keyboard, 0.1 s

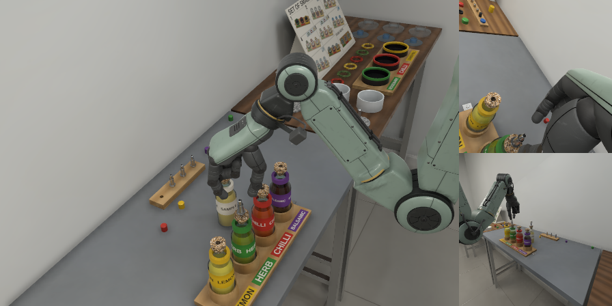R -23 581 663, 3 100 -1, -100 3 -2, 22, tips 20 26 148, 20 84 150, 8 52 83, -13 49 76. Base. Camera 810, -4 59 81, 100 6 0

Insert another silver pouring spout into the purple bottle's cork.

> a9 r6 w18 e1 thumb 0 1 0
